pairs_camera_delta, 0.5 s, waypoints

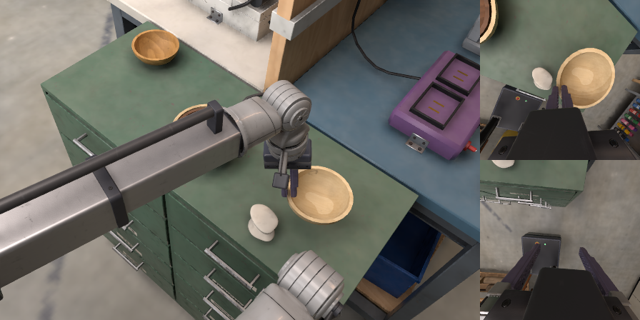R 61 283 696, -8 59 81, 77 55 -33, 80. L 96 60 857, 11 60 80, 99 1 -14, 6. Camera 853, 8 -59 -81

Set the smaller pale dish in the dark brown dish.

R: position x=+0 y=+0 z=+0 | L: position x=-167 y=-109 z=+64 rotation rx=+2.6 ry=-16.9 rz=-19.4 grip=-6
